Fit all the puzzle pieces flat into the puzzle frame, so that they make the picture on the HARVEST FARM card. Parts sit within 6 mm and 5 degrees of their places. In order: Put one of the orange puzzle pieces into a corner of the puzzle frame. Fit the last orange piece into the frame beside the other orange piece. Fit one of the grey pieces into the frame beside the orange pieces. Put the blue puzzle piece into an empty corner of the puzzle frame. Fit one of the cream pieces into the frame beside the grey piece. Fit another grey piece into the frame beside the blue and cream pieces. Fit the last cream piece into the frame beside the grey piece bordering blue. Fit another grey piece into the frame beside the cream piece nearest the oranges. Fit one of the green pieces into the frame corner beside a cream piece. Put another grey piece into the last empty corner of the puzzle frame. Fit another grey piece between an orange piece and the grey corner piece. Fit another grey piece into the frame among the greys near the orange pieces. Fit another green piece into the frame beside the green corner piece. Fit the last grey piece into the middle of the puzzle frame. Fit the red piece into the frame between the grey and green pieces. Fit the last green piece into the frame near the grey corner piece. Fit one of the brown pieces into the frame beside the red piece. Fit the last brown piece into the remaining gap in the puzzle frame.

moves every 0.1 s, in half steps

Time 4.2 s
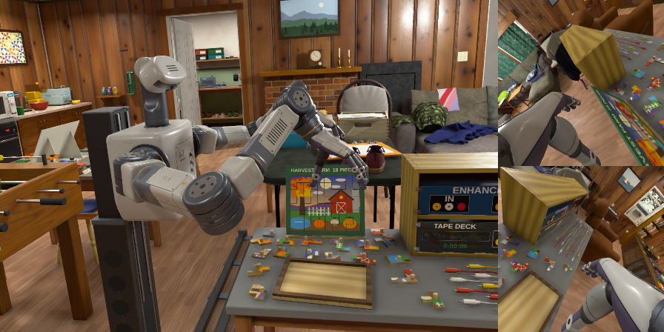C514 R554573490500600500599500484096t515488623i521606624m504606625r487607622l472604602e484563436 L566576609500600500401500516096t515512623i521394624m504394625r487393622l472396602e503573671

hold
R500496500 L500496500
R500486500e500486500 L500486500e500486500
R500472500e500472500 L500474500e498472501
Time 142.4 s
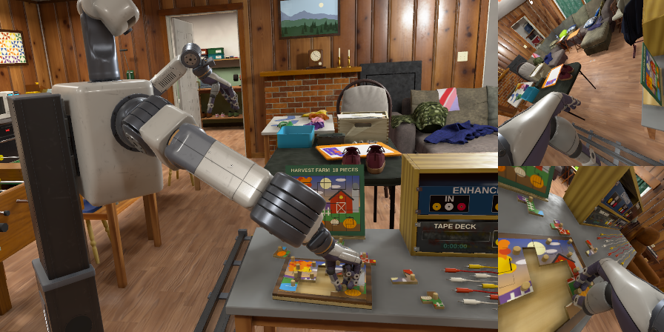C514 R557640487506600498592495540015t515533625i524561626m506563626r490542559l478541553e517556404 L475538629500600500419500441096t515512623i521394624m504394625r487393622l472396602e387535629

R517468504500492500500t500496500r500499506l500499503
R539472512501484502500i499501499m500499500
R564484520500476503500r500499505l500500502
R587494523498470504500
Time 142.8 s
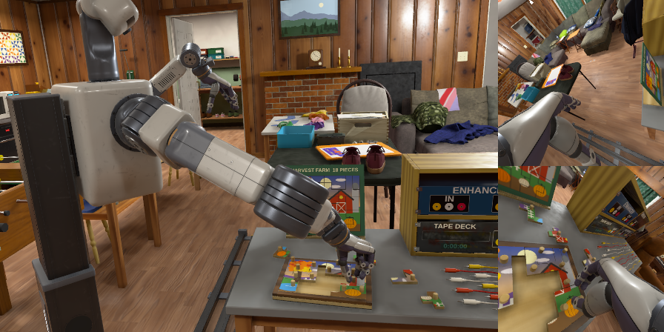C514 R566635489505600499585497552019t515530625i524563625m506564626r490541564l478540556e519553404 L475538629500600500419500441096t515512623i521394624m504394625r487393622l472396602e387535629

R600500529498466504500l500500503
R608498530501466504500r500500501l500500502
R602500529500466503500e540492566
R596498527501468502500l500500501
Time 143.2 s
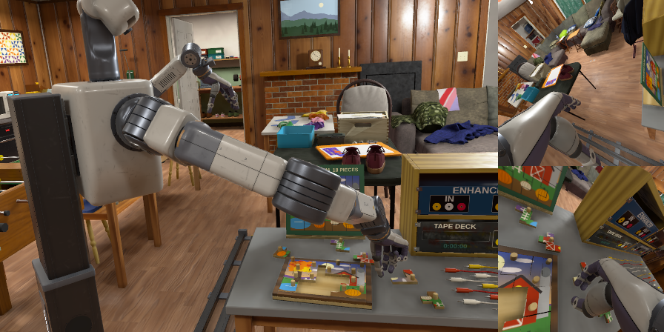C514 R585636494502600499572500569019t515530625i523563625m506563626r490540566l478540558e526552415 L475538629500600500419500441096t515512623i521394624m504394625r487393622l472396602e387535629

R590498524501472502500
R582498520500474503500
R574498519498472501500l501499501
R554502515500476500500
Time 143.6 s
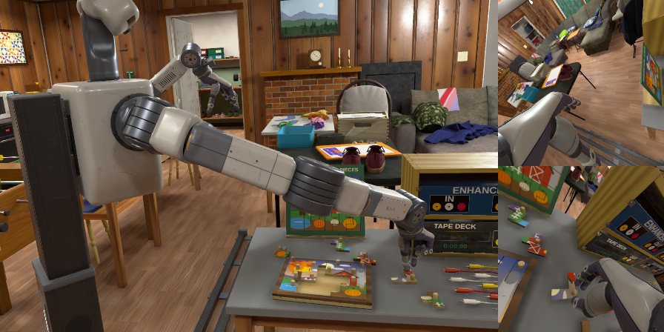C514 R605635500500600500555500583019t515530625i523563625m506563626r490540566l479539559e532556432 L475538629500600500419500441096t515512623i521394624m504394625r487393622l472396602e387535629

R528510508502486499500
R510514502
R502518499500498500500
R500516497
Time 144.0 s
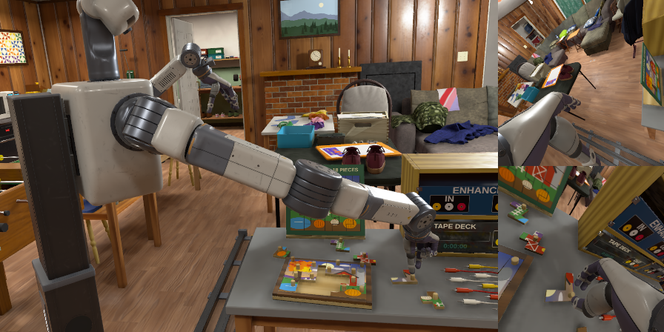C514 R607637501500600500552500586019t515530625i523563625m506563626r490540566l479539560e532559439 L475538629500600500419500441096t515512623i521394624m504394625r487393622l472396602e387535629

R502512499
R503506500
R500502500
hold
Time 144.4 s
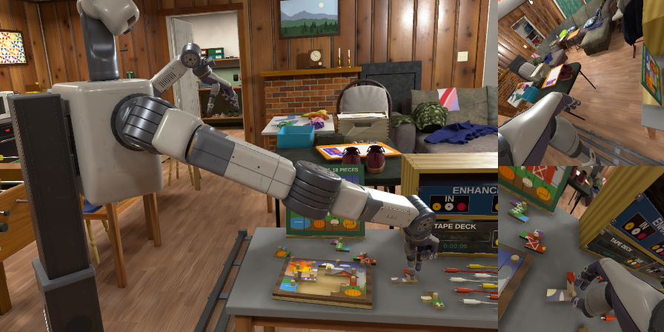C514 R607639501500600500552500586019t515530625i523563625m506563626r490540566l479539560e532560441 L475538629500600500419500441096t515512623i521394624m504394625r487393622l472396602e387535629

hold
hold
R500506500
R500514500
R498520501
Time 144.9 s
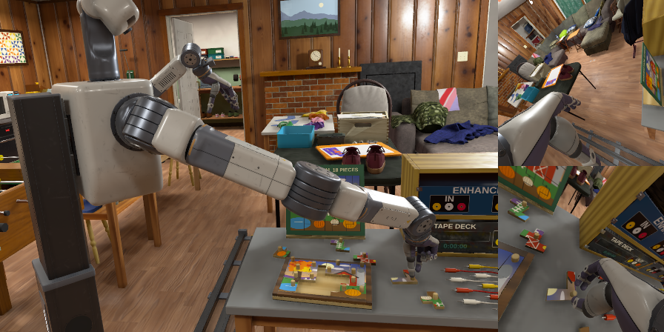C514 R607640500500600500552500586019t515530625i523563625m506563626r490540566l479539560e531561441 L475538629500600500419500441096t515512623i521394624m504394625r487393622l472396602e387535629

R500520500t500506500i500495500m500495500
R500516500
R500512500t500506500i500495500m500494500
Rt500506500i500495500m500494500
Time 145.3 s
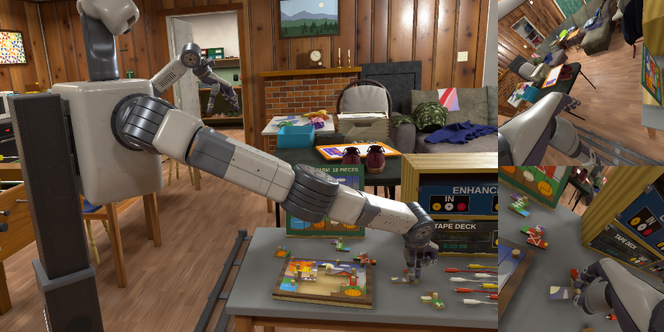C514 R607644500500600500552500586009t515535625i524559625m506559626r490540566l479539560e531563443 L475538629500600500419500441096t515512623i521394624m504394625r487393622l472396602e387535629

Rt500506500i500495500m500494500
Rt500501500i500495500m500494500
Rt500505499i500499500m500498499
Rt501510497i499498499m500497498r500500499l500500499
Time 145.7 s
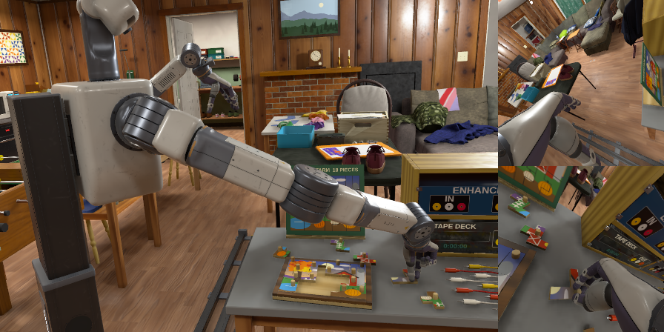C514 R607644501500600500552500586004t515536626i524555626m506555627r490540566l479539560e531563444 L475538629500600500419500441096t515512623i521394624m504394625r487393622l472396602e387535629

Rt501513496i499498498m500497497r500500497l500500497
R502502499i499495498m500495497
Rr500500497
Rm500494498r500500497l501501497
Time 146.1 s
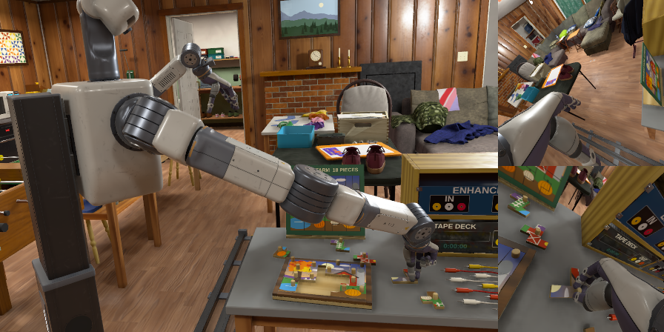C514 R607644500500600500552500586002t515539625i524556626m506555626r491540563l479539557e531563444 L475538629500600500419500441096t515512623i521394624m504394625r487393622l472396602e387535629

hold
Rr499500497
Rr499500497l500501498
R500498500
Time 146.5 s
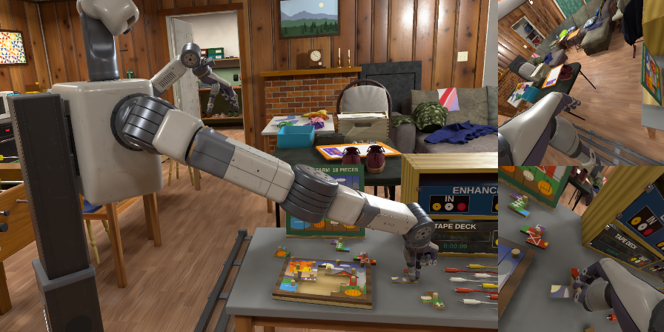C514 R607644500500600500552500586002t515538625i524556626m506555626r490540559l479540554e531563444 L475538629500600500419500441096t515512623i521394624m504394625r487393622l472396602e387535629

R499494498
R500480500t500510497r500501499l500501499
R500462500500502500500
R494452499500508500500
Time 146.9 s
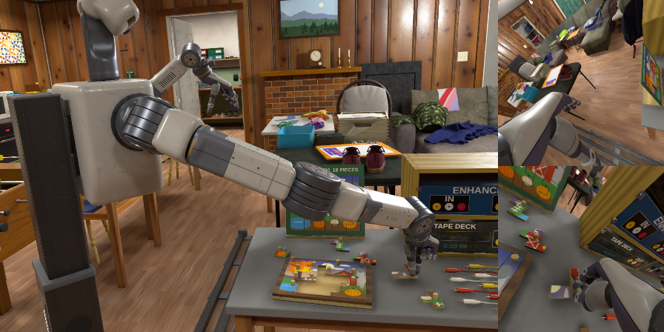C514 R607639500500600500553500585002t515538625i524556626m506555626r490541558l478541552e531561441 L475538629500600500419500441096t515512623i521394624m504394625r487393622l472396602e387535629

R484456500500516500500r500502499e508456447
R471468503500526500500e508452447
R461484504500532500500e503460453
R453496506500536500500
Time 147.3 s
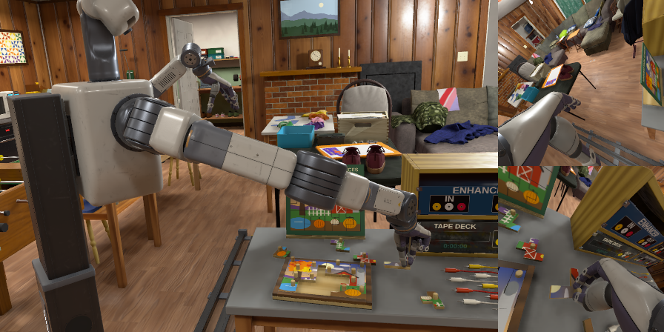C514 R600633501501600499568500574002t515538625i524556626m506555626r490543557l478541552e532552430 L475538629500600500419500441096t515512623i521394624m504394625r487393622l472396602e387535629

R450502505500536500500
R450500505500538500500
R450500503500538500500
R453500506500538500500
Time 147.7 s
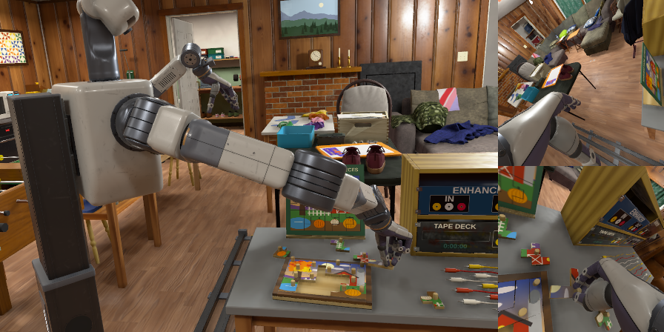C514 R591633502501600499583500556002t515538625i524556626m506555626r490543557l478541552e531551424 L475538629500600500419500441096t515512623i521394624m504394625r487393622l472396602e387535629

R453500506500538500500
R453500506500538500500
R453500506500538500500
R450500505500538500500e498512507
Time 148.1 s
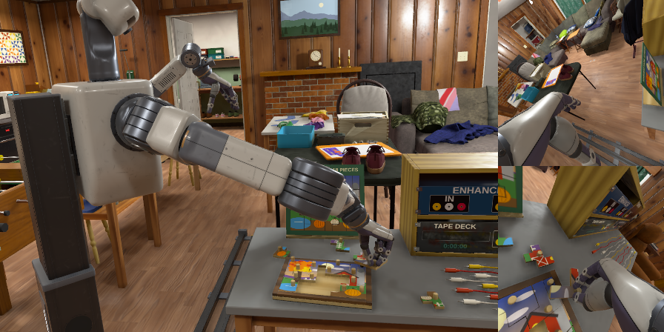C514 R579633503501600499596500528002t515538625i524556626m506555626r490543557l478541552e529554423 L475538629500600500419500441096t515512623i521394624m504394625r487393622l472396602e387535629

R451500504500538500500e501510510
R451502504500536500500
R450502505500536500500
R450500505499538498500
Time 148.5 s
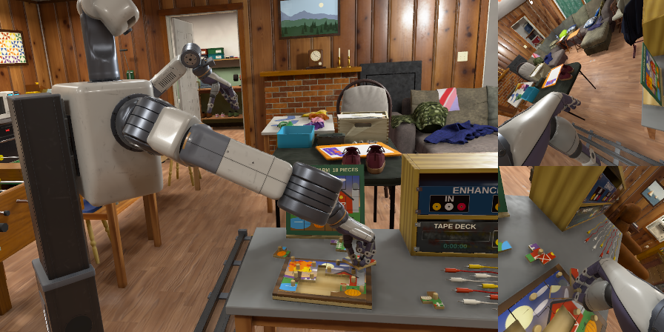C514 R569633504501600499600499502002t515538625i524556626m506555626r490543557l478541552e529557425 L475538629500600500419500441096t515512623i521394624m504394625r487393622l472396602e387535629

R451500504499538498500
R450500505500536500500
R453500506500536500500
R451502504500536500500
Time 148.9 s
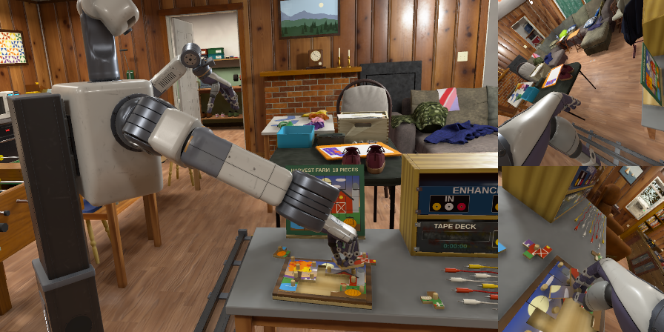C514 R559633505502600499597498475002t515538625i524556626m506555626r490543557l478541552e528562430 L475538629500600500419500441096t515512623i521394624m504394625r487393622l472396602e387535629

R450500505500538500500e497522534
R451500504499536498500e497522537
R451500504499536498500e494526536
R457502505500534500500e493526532
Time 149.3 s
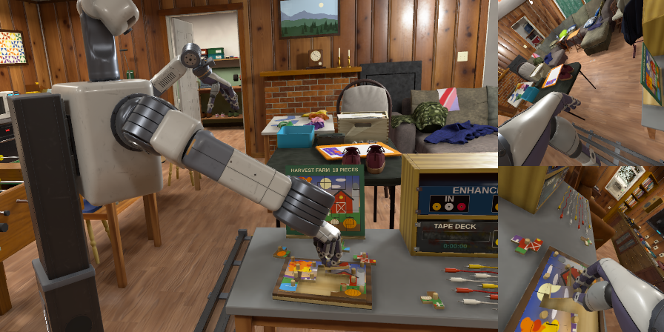C514 R549633506502600498587497450002t515538625i524556626m506555626r490543557l478541552e527567437 L475538629500600500419500441096t515512623i521394624m504394625r487393622l472396602e387535629

R465502505500532500500
R476506502500524500500
R487512500500512500500
R496518501500504500500
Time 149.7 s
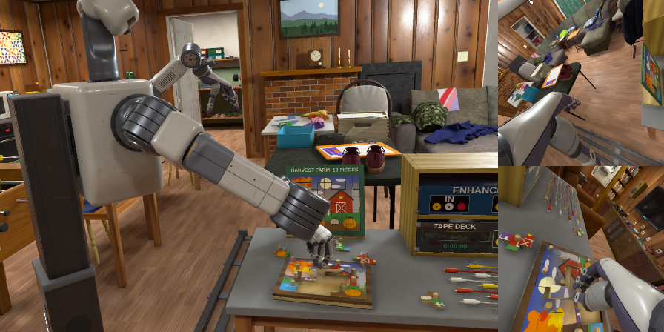C514 R544634506502600498579497439002t515538625i524556626m506555626r490543557l478541552e526571442 L475538629500600500419500441096t515512623i521394624m504394625r487393622l472396602e387535629

R500522500
R500520500
R500512500
R500506500
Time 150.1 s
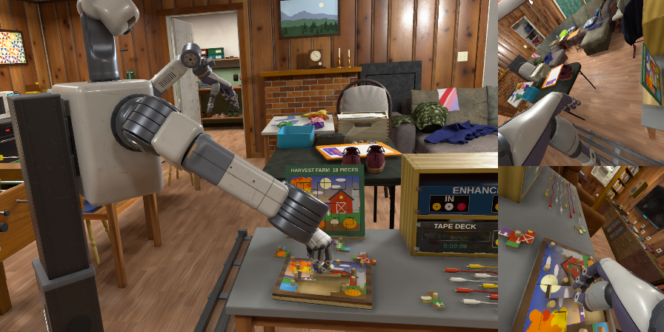C514 R544638506502600498579497438002t515538625i524556626m506555626r490543557l478541552e525573442 L475538629500600500419500441096t515512623i521394624m504394625r487393622l472396602e387535629

hold
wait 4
R501498502
hold
hold
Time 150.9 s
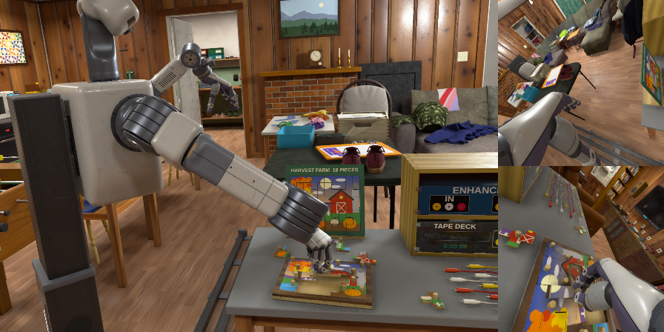C514 R544638507502600498579497438002t515538625i524556626m506555626r490543557l478541552e525573442 L475538629500600500419500441096t515512623i521394624m504394625r487393622l472396602e387535629

hold
R500500500500504500500
R500500500501506502500
R500502500501506502500
R500502500500506503500
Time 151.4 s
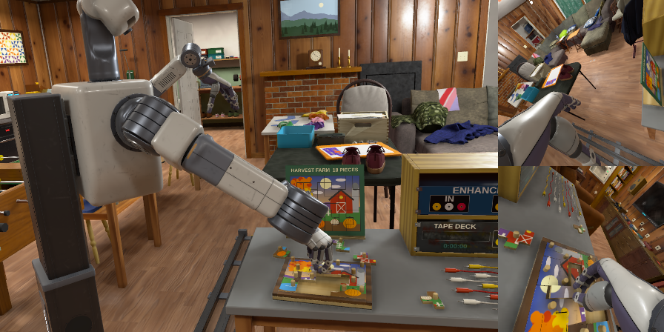C514 R544638507502600499577498436002t515538625i524556626m506555626r490543557l478541552e525573443 L475538629500600500419500441096t515512623i521394624m504394625r487393622l472396602e387535629

R500502500
R500502500500502500500
hold
hold
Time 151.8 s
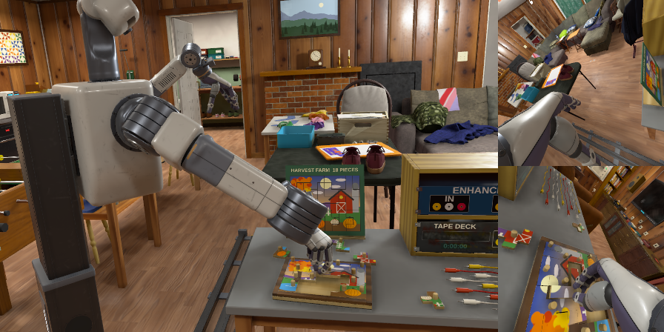C514 R544639507501600499575498434002t515538625i524556626m506555626r490543557l478541552e525574443 L475538629500600500419500441096t515512623i521394624m504394625r487393622l472396602e387535629

hold
R502500499
hold
R502502499
R500504500
R499508498
R500510500
